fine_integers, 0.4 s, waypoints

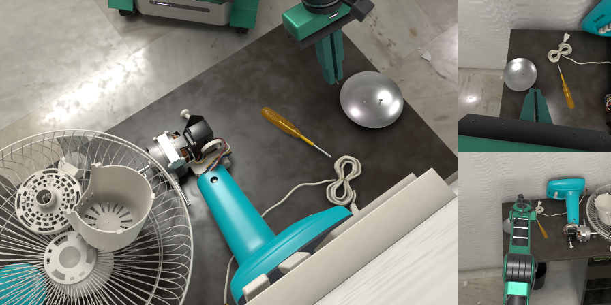R 925 472 82, 20 28 -94, 65 -76 -8, 5. Camera 1404 372 901, -34 -6 -94, -17 98 0
92526,47192,8211,-27417,-9899,-4290,496

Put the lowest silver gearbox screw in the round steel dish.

91165,55293,5029,-28202,-10833,-3798,10
